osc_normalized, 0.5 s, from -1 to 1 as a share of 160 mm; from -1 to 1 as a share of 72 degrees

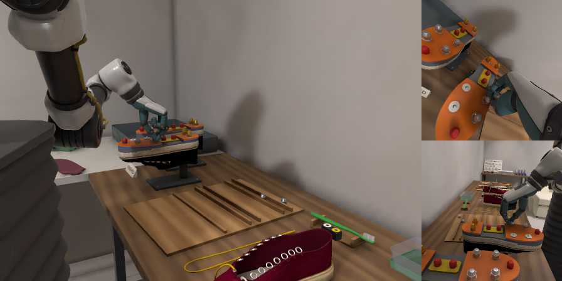R 575 -283 172, 0 0 -100, 37 -93 -1, 0, tips 8 48 119, 23 57 125, 7 53 123, -10 40 60, -21 40 55. Base. Camera -496 -360 418, 97 -9 -24, -10 -100 -1

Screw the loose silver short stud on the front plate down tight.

[-0.001, 0.001, 0.000, -0.003, 0.000, -0.577, 1.00, -0.014, -0.144, 0.079, 0.019, 0.072, 0.037, 0.004, 0.063, 0.037, 0.001, 0.006, -0.014, -0.002, 0.008, -0.016, 0.000, 0.000, 0.000]
